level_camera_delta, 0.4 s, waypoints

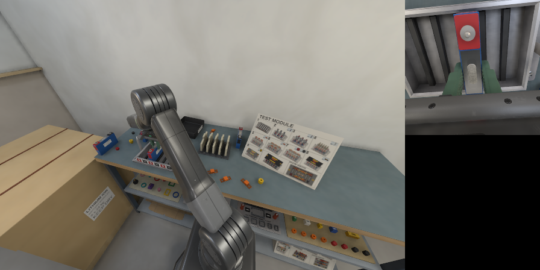R -295 592 634, 0 100 0, -96 0 28, 26. Base. Head 17 38. Camera 684, 0 62 79, 100 0 0

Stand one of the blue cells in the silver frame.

R500499500500500500515 B500500500 E499500
